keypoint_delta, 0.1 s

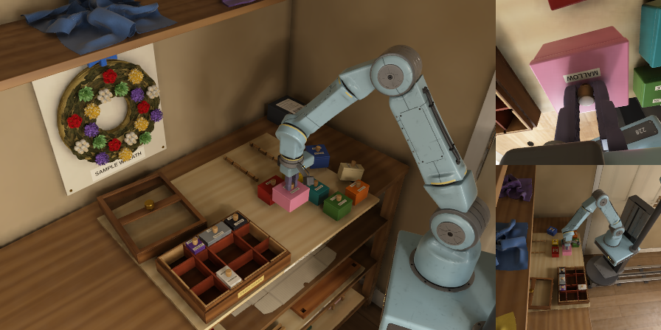R 126 880 1062, 0 100 1, 77 0 64, 14. Camera 1015, 0 60 80, 100 0 0

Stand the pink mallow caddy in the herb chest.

R467480467511500508489500490
